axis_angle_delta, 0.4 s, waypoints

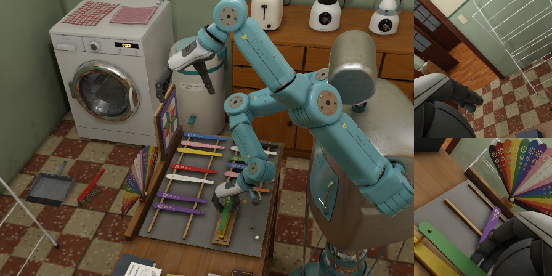R 429 -67 76, 2 -5 -100, 94 -35 4, 18, tips 16 29 124, 24 61 125, 6 62 125. L 534 51 636, 0 0 -100, -100 0 0, 96, tips 15 12 123, 21 -106 124, 4 -106 125. Base. Camera 574 944 1225, -7 -77 -63, -99 12 -4

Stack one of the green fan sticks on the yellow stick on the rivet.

right position: 0.0 0.1 -1.8; rotation: 0.00 0.00 -1.00 0.5; gripper: 0.3; thumb: 0.0 0.6 -0.1; index: -0.1 -0.4 0.0; middle: 0.0 -0.2 0.0
base: 0.0 0.0 0.0
